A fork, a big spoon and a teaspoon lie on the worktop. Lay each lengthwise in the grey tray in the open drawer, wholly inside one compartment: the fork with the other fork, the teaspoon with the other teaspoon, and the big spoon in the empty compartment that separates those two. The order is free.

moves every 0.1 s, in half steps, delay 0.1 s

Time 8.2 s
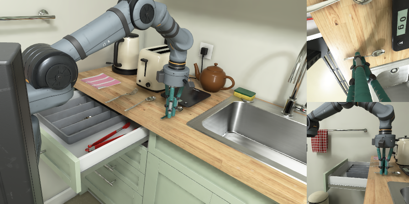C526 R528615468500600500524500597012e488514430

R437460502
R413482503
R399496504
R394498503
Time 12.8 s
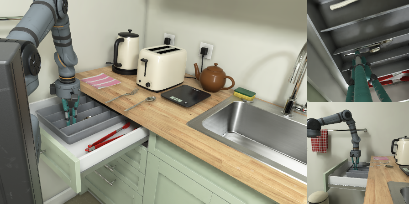C526 R420644489500600500525500597018e419515460

R507396497498500501506
R519396499498498501500
R532400499498498501503
R552412497498498501500
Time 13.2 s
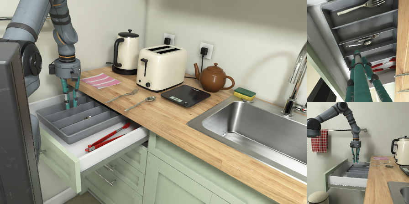C526 R423621489500600501524499597025e422500449

R570426497498498501503
R588442497
R599462497499498498503
R607478496
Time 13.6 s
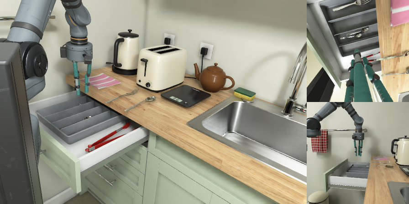C526 R439606488500600500523500597031e433495442

R607490496500498500504
R607498496
R609502495500498500500
R608506498
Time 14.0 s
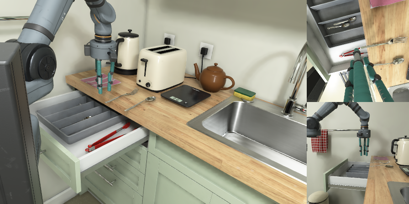C526 R463604487500600500521500598037e448497441

R606510497500498500500
R601518496
R591522498
R564522499
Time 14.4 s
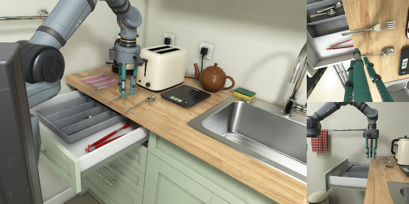C526 R486607486499600500520501598037e462505441

R540518500501500497500
R519510499
hold
hold
